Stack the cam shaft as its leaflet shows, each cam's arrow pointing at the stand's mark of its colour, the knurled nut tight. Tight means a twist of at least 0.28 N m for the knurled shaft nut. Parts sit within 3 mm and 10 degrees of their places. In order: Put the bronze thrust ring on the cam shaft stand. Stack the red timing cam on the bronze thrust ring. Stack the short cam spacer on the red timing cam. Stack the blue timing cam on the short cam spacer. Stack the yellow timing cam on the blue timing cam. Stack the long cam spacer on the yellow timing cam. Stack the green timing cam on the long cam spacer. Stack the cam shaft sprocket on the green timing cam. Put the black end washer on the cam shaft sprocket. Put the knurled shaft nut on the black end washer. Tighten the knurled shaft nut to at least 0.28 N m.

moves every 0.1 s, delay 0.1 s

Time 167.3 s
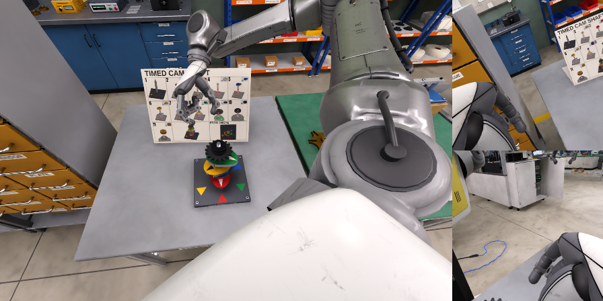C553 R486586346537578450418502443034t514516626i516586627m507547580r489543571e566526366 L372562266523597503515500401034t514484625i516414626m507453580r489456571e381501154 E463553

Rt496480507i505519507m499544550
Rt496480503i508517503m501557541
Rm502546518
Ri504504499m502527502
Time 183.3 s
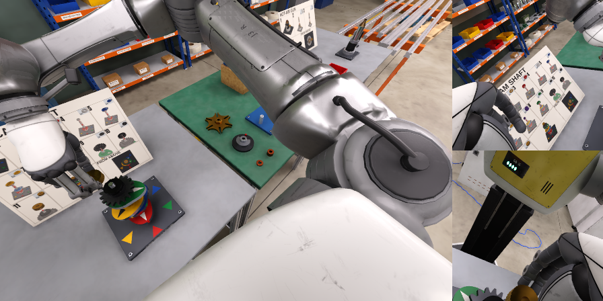C553 R428585299499600500547500412033t514525634i525575636m506575635r489546560e489523353 L372562266523597503515500401034t514484625i516414626m507453580r489456571e382501154 E463553

Rt499530491
Rt499530491
Rt499530491
Rt499530490
Rt499530490
Rt499530490
Rt499530491 E508500
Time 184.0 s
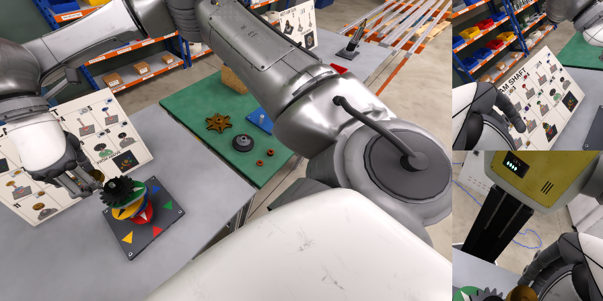C553 R428585299499600500547500412033t514525634i525575636m506575635r489546560e489523353 L372562266523597503515500401034t514484625i516414626m507453580r489456571e382501154 E463553

Rt499529491 E532500
Rt499529491 E565500
Rt499530491 E598500
Rt499530490 E619500
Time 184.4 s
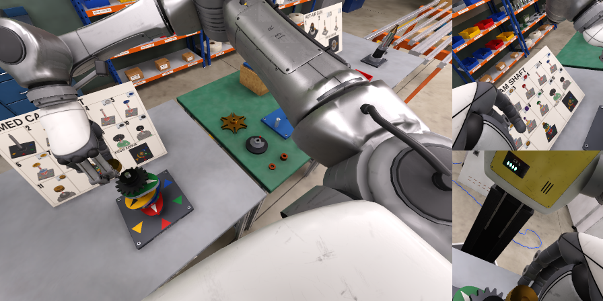C553 R439585309499600500533500406033t514525634i525575636m506575635r489546560e507523353 L379562285523597500500500400034t514484625i516414626m507453580r489456571e371501173 E471553

Rt499530490 E623500
Rt499529490 E609500
Rt499529491 E578500
Rt499529491
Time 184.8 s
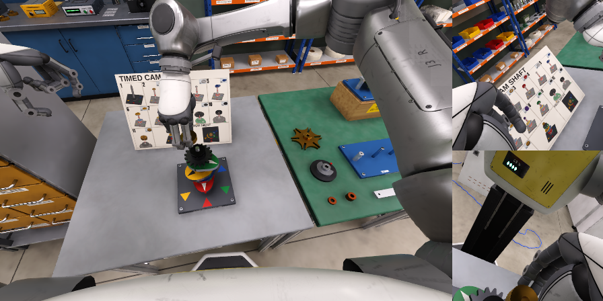C553 R482585329500600500485500401033t514525634i525575636m506575635r489546560e563523335 L418562336520597489453500412034t514484625i516414626m507453580r489456571e358501241 E500553

Rt499529491
Rt499529491
Rt499529491
Rt499529491
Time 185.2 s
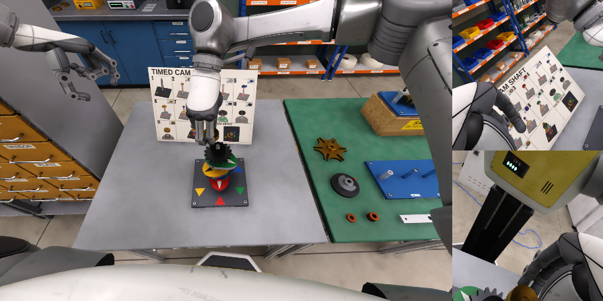C553 R492585330500600500475500403033t514525634i525575636m506575635r489546560e573523328 L429562344519597487444500417034t514484625i516414626m507453580r489456571e359501255 E506553

Rt499529491
Rt499529491
R504502498t499529491
R509509498t499529491
R511514498t498529491
R510515498t498529491
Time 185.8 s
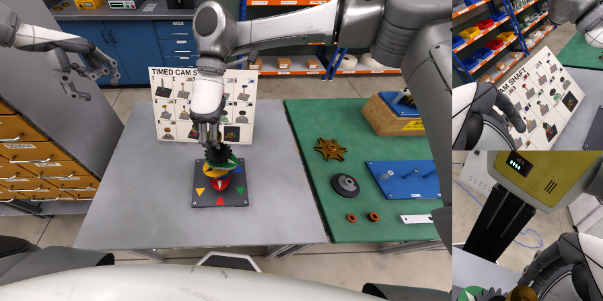C553 R494588330500600501475501403033t514525634i525575636m506575635r489546560e575524328 L429562344519597487444500417034t514484625i516414626m507453580r489456571e359501255 E506553

R506514498t498529491m500486495
R503511498t498529491
R501507498t498529491
Rt498529491
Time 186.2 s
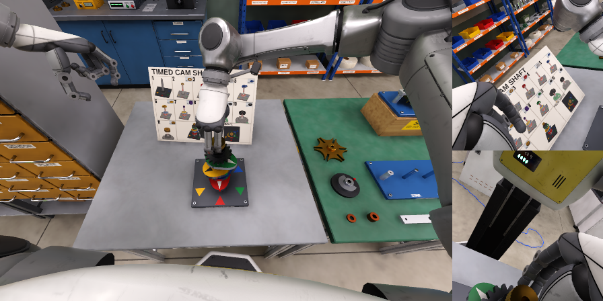C553 R496593329500600500475500403033t514525634i525575636m507575635r489546560e577527328 L429562344519597487444500417034t514484625i516414626m507453580r489456571e359501255 E506553

Rt498529490
Rt498530490
Rt498529491
R501500499500507500500t498529491
R501500499500519500500t498529491
R502500499500532500500t498529491
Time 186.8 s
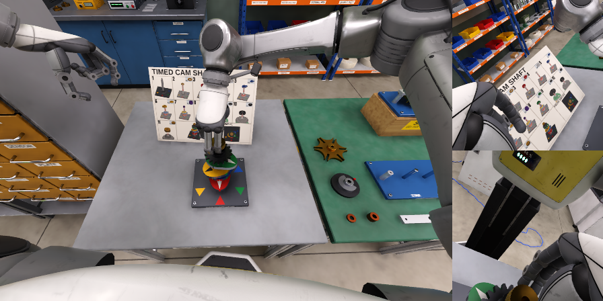C553 R496594329500600500471500404033t514525634i526575636m507575635r489546560e578528328 L429562344519597487444500417034t514484625i516414626m507453580r489456571e359501255 E506553

R502501499500543500500t498529491
R501501499500549500500t498529491
R501500499500551501500t498529490
R502500499500551501500t498530491
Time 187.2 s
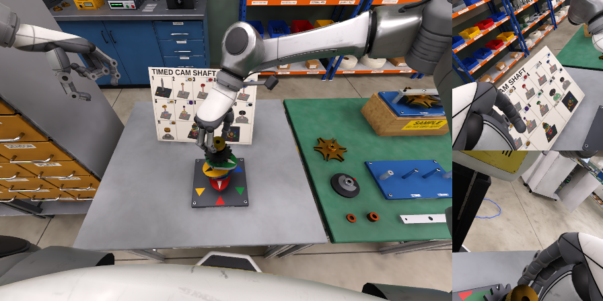C553 R495594329501600500424501434033t514525634i526575635m507575635r489546560e590524324 L429562344519597487444500417034t514484625i516414626m507453580r489456571e359501255 E506553

R502501499500552501500t498530491
R501501499500551501500t498529491e489433477
R500501498500550501500t498530491
R499501496500549500500t498530491
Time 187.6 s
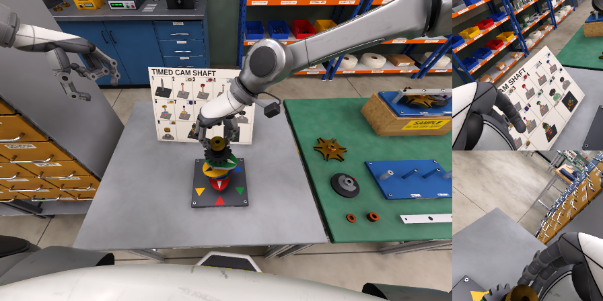C553 R495594330500600499400500503033t514525634i526574635m507575635r489546560e594505315 L428562344519597487444500417034t514484625i516414626m507453580r489456571e359501256 E506553

R499500497500550500500t498530491e403417457
R500499499501551500500t499531490i499487496e406442458
R502499501502553499500t499531490e419464463
R503500500502553499500t499532490i499489497e430480469
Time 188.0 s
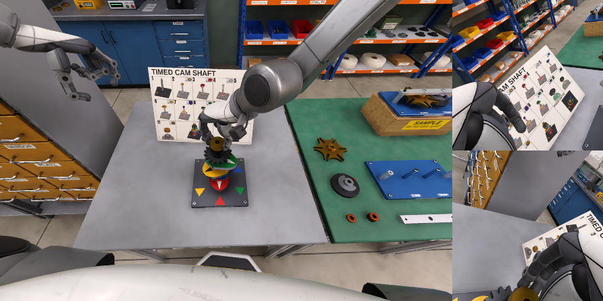C553 R495594329498600498426500568033t514524634i525572635m507574635r489546560e561472300 L428563344519597487444499417034t514484625i516414626m507453580r489456571e359501255 E506553

R503500500502552498500t499532490e438489473
R503500500501548498500t499531490e448495478
R503500499501540499500t499531490e461500485
R503500498501528499500t499531490e475502492
